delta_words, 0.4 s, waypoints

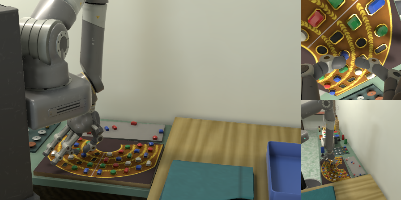R -235 851 1594, -15 99 6, -79 -9 -61, 17, tips 0 -22 158, 30 120 161, 0 18 160, -30 120 161. Base. Camera 892, 1 37 93, 100 -2 0

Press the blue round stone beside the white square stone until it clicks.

R left 7 down 11 near 4 tipnear 2 tipleft 2 open 1t500501500i500504496m500501500r500505496
